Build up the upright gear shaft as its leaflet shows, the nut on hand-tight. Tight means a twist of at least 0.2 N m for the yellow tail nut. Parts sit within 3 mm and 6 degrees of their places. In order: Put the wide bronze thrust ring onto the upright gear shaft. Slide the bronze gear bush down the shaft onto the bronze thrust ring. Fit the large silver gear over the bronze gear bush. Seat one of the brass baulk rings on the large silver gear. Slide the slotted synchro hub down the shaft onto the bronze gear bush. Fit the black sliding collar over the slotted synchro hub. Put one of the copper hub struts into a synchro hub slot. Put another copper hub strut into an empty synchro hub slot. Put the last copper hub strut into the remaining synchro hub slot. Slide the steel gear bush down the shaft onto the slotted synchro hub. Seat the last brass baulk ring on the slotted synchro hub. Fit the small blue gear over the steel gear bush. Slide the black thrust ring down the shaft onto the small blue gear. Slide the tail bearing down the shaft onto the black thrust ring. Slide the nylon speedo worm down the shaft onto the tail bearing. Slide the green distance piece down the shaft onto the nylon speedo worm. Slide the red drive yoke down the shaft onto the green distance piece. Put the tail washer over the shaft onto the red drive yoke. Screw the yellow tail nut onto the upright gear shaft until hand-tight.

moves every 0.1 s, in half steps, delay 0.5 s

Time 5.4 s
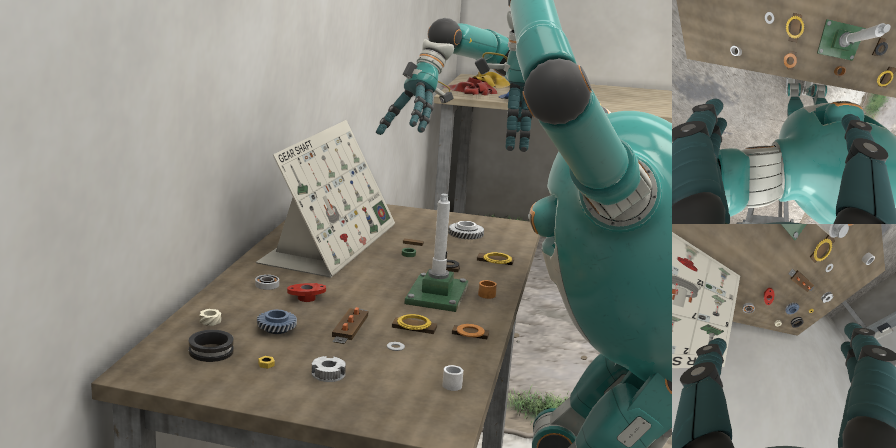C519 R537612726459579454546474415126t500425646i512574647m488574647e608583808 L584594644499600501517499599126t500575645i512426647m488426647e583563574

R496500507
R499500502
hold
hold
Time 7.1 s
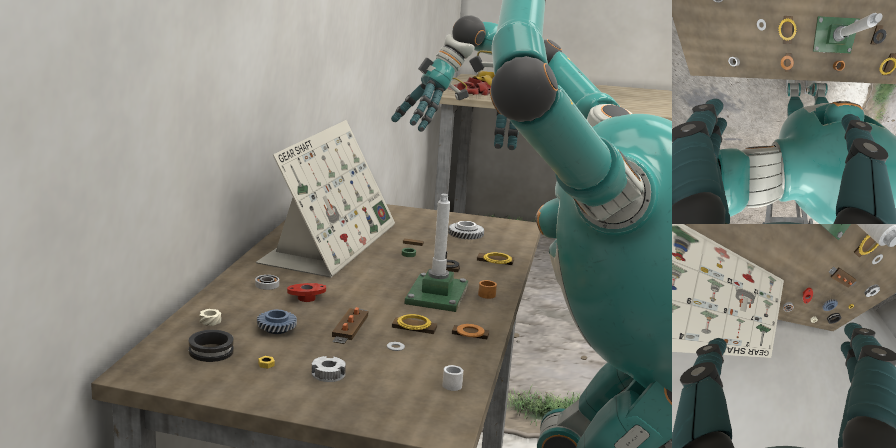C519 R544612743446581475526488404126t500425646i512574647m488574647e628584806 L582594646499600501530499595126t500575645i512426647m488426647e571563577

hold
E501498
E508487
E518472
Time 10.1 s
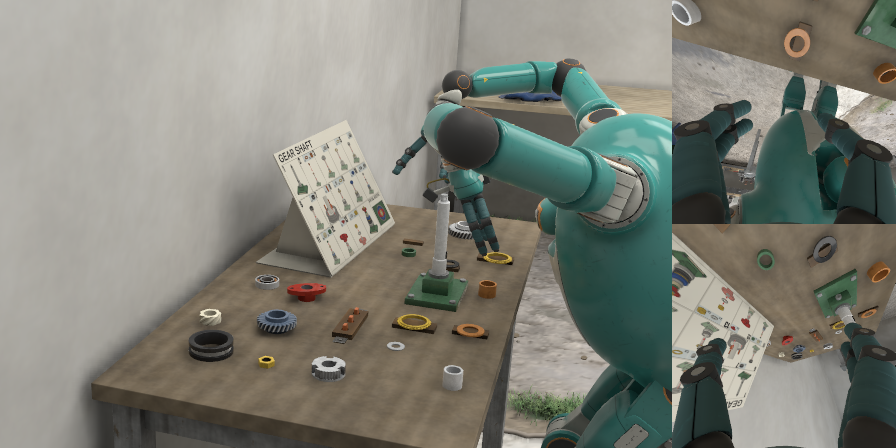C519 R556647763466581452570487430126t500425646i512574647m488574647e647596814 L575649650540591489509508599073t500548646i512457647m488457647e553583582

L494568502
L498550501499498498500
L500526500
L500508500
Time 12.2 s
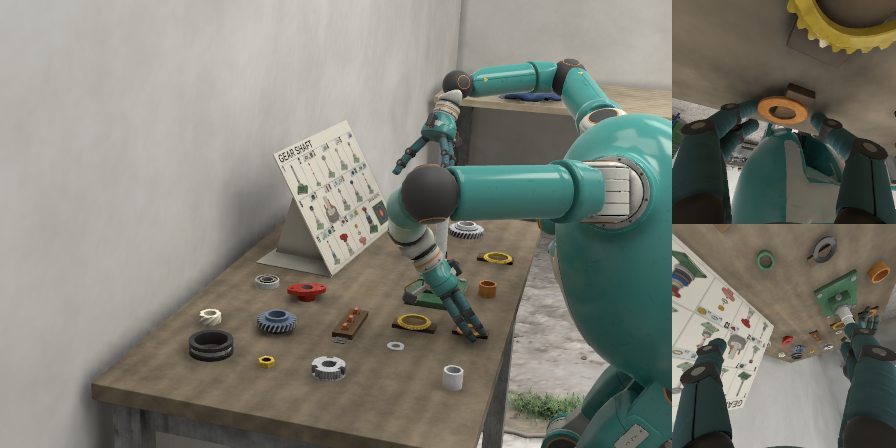C519 R556647763466581452570487430126t500425646i512574647m488574647e646596814 L573692653558581492500510600057t500539646i512464647m488464647e542609592

Lt500499500m500501500
Lt500496499i500504499m500504499
Lt500494499i500505499m500505499
Li500505499
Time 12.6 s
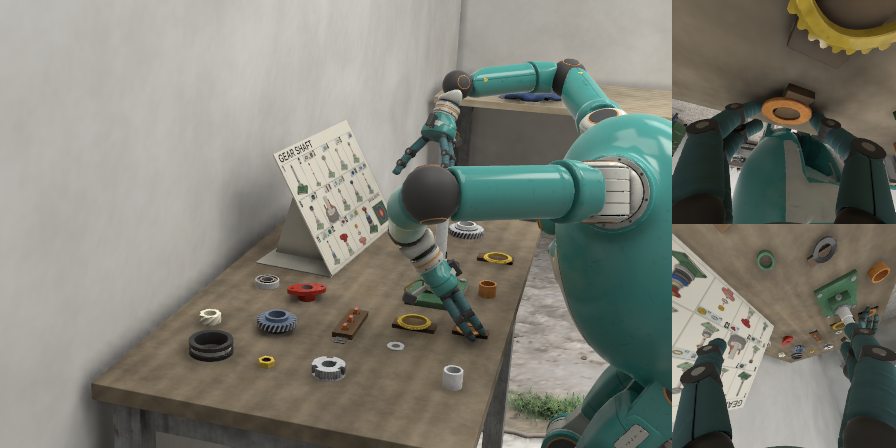C519 R556647763466581452570487430126t500425646i512574647m488574647e646596814 L573692653558581493499509600051t500537646i512468647m488469647e542609592

Lt500493499
Li500505499m500502499
hold
Lm500501500
L499500496
L499494496
L501484498
L501474502
L498460509500494500500
L497440518500484500500
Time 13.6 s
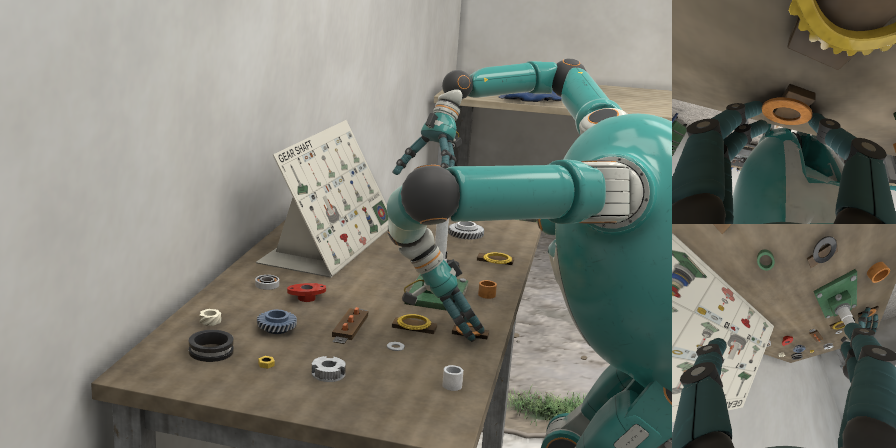C519 R556647763466581452570487430126t500425646i512574647m488574647e646596814 L573692653558581493499510600047t500536645i512470647m488475645e542609592

L494426527498472501500e513456488
L489422541500460500500
L488422550499454498500t500495500i500507499m500501500
L489420553499450498500
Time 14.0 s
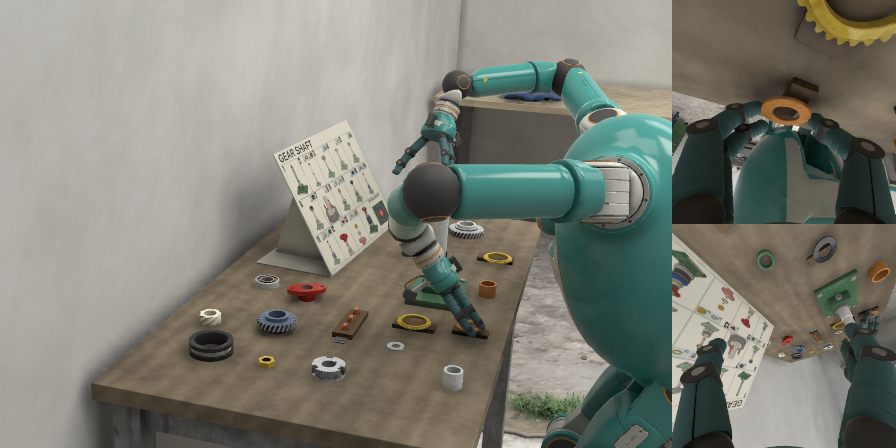C519 R556647763466581452570487430126t500425646i512574647m488574647e646596814 L573689652558581492499511599046t500535645i512469647m488475646e542607591

L489418553500448500500
L488418552500450500500
L489418553500450500500
L489418553500448500500e520454496
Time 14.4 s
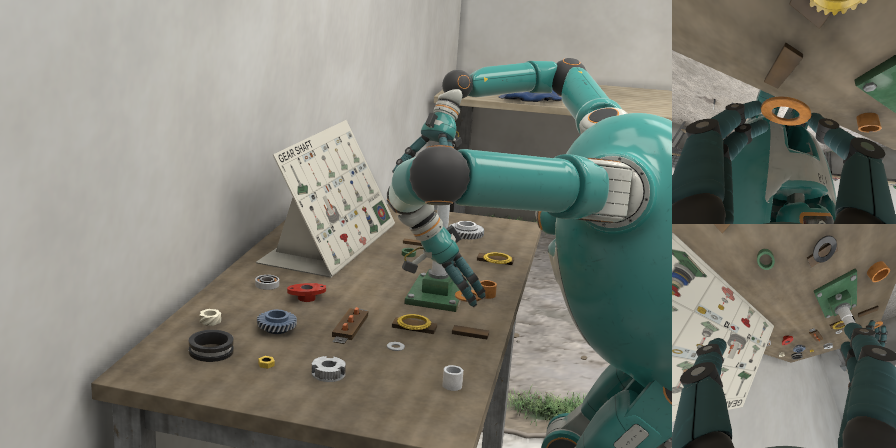C519 R556647763466581452570488430126t500425646i512574647m488574647e647596814 L571674659558582504479511597046t500535645i512469647m488475646e545599588

L488420556500448500500
L488422558500450500500
L486438565499458498500
L482464579500470500500
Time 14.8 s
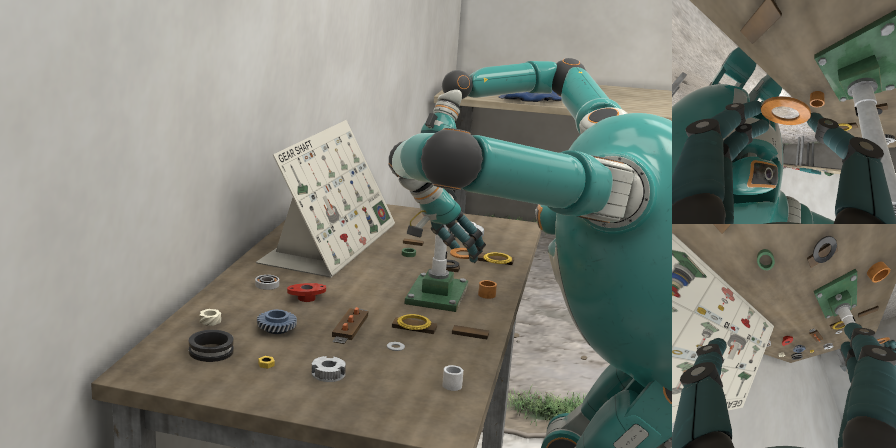C519 R556647763466581452570487430126t500425646i512574647m488574647e646596814 L569656671553581525444511582045t500535646i512469647m488475646e549591584

L483490580500482500500t500496499
L486504565
L491506538
L496504516
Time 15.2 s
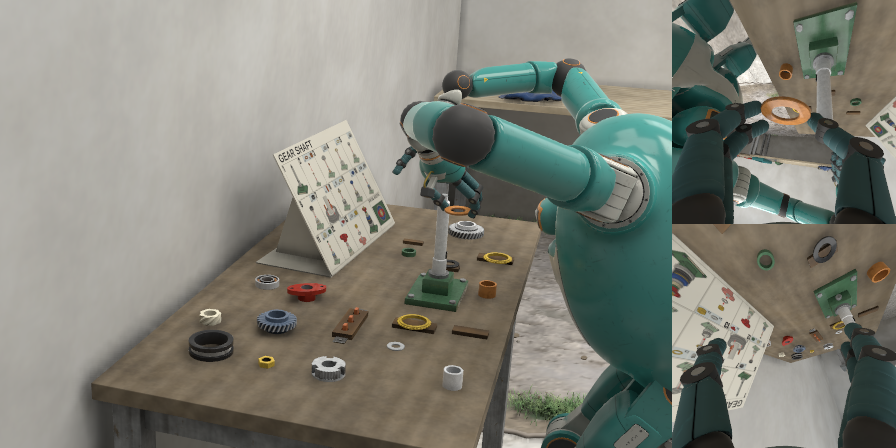C519 R556647763466581452570487430126t500425646i512574647m488574647e646596814 L566638684539581543417511555045t500534646i512469647m488475646e552581585

hold
Lt500495499
hold
L499506498
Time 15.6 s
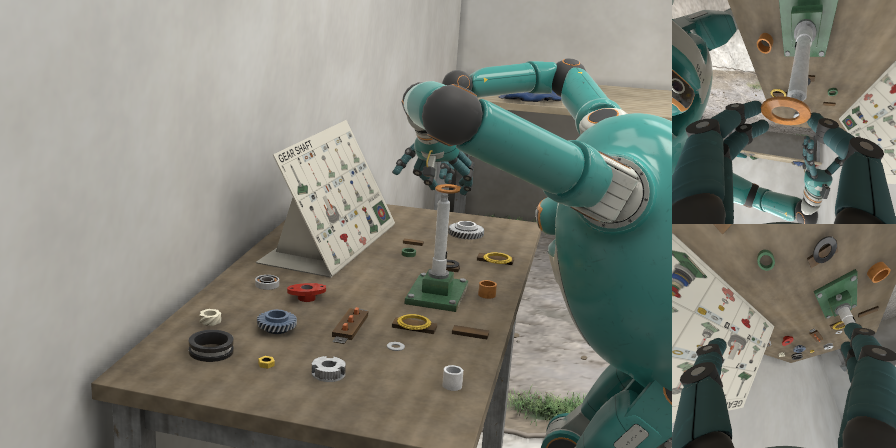C519 R556647763466581452570487430126t500425646i512574647m488574647e646596814 L562634700533581548410512542045t500535645i512469647m488476646e548577597

L499518498501500502500e502496499
L498528499499500504500e501496502
L498530499499500504500e497504503
L500530500
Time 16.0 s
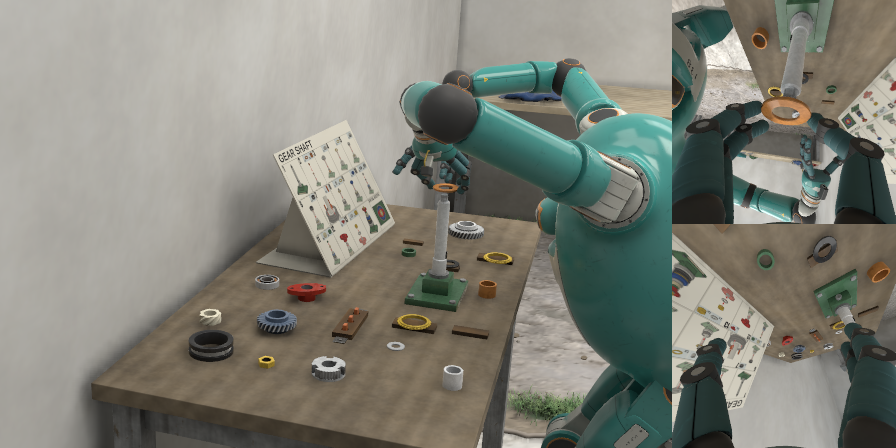C519 R556647763466581452570487430126t500425646i512574647m488574647e646596814 L562635702533581548410512542045t500535645i512469647m488476646e547578600

L500530500
L500540500
L502558499
L502572499
